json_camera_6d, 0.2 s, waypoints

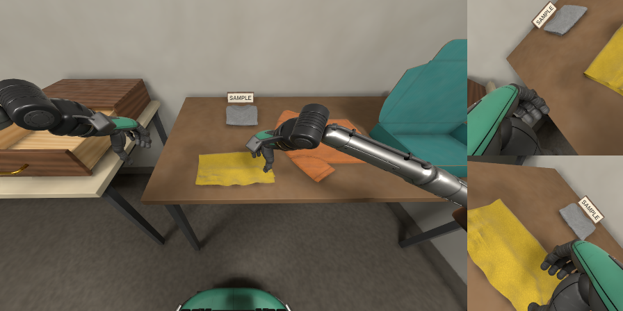R 84 17 485, 0 69 72, -37 -67 65, 50, tips 15 14 124, 21 79 125, 4 79 125, -13 80 121, -28 82 109. L -274 -11 447, -1 70 72, -26 69 -68, 52, tips 15 -14 124, 21 -81 125, 3 -81 125, -12 -81 121, -27 -83 109. Base. Head 0 36. Camera 451, 0 -70 -72
{"right": {"position": [0.084, 0.017, 0.485], "rotation": [-0.931, 0.262, -0.256, -0.366, -0.670, 0.646], "gripper": 0.050, "thumb": [0.015, 0.014, 0.124], "index": [0.021, 0.079, 0.125], "middle": [0.004, 0.079, 0.125], "ring": [-0.013, 0.080, 0.121], "little": [-0.028, 0.082, 0.109]}, "left": {"position": [-0.274, -0.011, 0.447], "rotation": [0.967, 0.188, -0.175, -0.257, 0.691, -0.676], "gripper": 0.052, "thumb": [0.015, -0.014, 0.124], "index": [0.021, -0.081, 0.125], "middle": [0.003, -0.081, 0.125], "ring": [-0.012, -0.081, 0.121], "little": [-0.027, -0.083, 0.109]}, "base": [0.000, 0.000, 0.000], "head": [-0.002, 0.621]}

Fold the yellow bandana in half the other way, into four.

{"right": {"position": [0.082, 0.016, 0.485], "rotation": [-0.921, 0.279, -0.273, -0.390, -0.663, 0.639], "gripper": 0.050, "thumb": [0.015, 0.015, 0.124], "index": [0.021, 0.079, 0.125], "middle": [0.004, 0.080, 0.125], "ring": [-0.012, 0.079, 0.122], "little": [-0.027, 0.081, 0.110]}, "left": {"position": [-0.274, -0.010, 0.447], "rotation": [0.967, 0.188, -0.174, -0.256, 0.691, -0.676], "gripper": 0.053, "thumb": [0.015, -0.013, 0.124], "index": [0.021, -0.081, 0.125], "middle": [0.003, -0.081, 0.125], "ring": [-0.012, -0.081, 0.121], "little": [-0.027, -0.083, 0.109]}, "base": [0.000, 0.000, 0.000], "head": [-0.002, 0.621]}
